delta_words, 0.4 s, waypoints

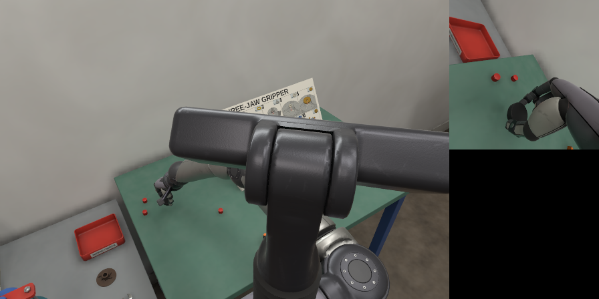R -240 811 720, 0 100 0, -73 0 68, 17, tips 13 18 104, 12 59 105, 5 38 53, -9 36 47. Base. Camera 1721, -3 64 77, 100 5 0

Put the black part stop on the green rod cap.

R right 98 up 31 away 10 ccw 15 close 15t502517496i503483495m500500500r500500500 B500500500
